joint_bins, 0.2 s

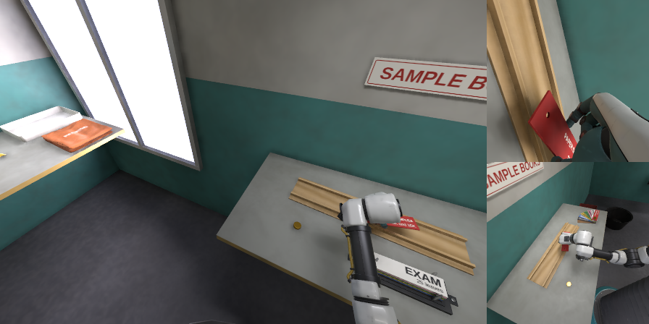R joints 19 11 91 -20 -70 -9, 534 -416 78, -2 -57 -82, 100 -5 2, 29, tips 15 15 124, 15 75 125, 6 45 63, -10 42 56, -22 42 51. Torso joints 409. Base. Camera 84 -1 662, 76 11 -64, 14 -99 -1

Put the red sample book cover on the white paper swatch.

129 129 124 130 130 128 37 128 128 128 128 128 128 128 128 128 128 128 128 128 128 128 128 118 162 108
